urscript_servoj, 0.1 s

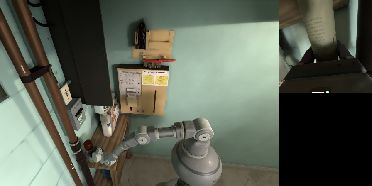R joints -49 95 9 48 34 -51 -28, 594 558 960, 91 39 -18, -39 92 0, 68. Torso joints 324. Camera -199 672 1973, 65 -52 -55, -62 -78 0
servoj([-0.8474, 1.6525, 0.1544, 0.8416, 0.5890, -0.8938, -0.4810])
rq_move(69)
set_torso([0.324])

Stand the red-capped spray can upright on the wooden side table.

servoj([-0.8483, 1.6584, 0.1524, 0.8325, 0.5928, -0.8920, -0.4899])
rq_move(4)
